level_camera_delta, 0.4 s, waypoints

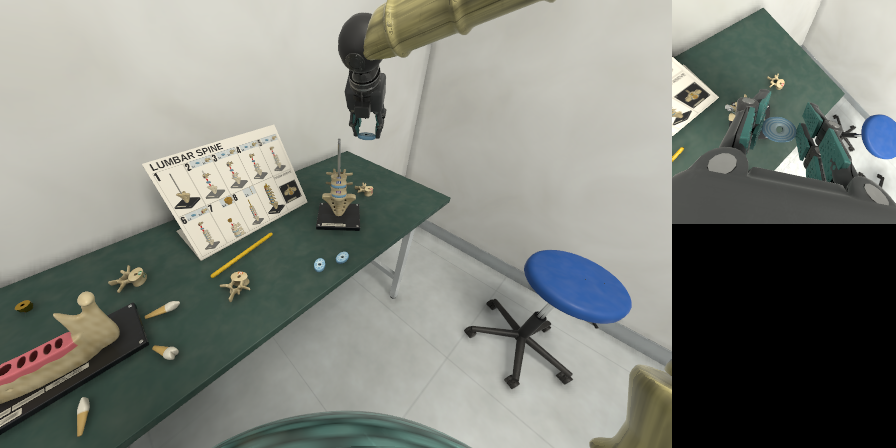R 84 232 677, 16 81 57, 96 -1 -27, 45. Base. Head -6 40. Camera 573, 0 65 76, 100 0 0

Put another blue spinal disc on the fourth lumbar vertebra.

R425488538500476500490
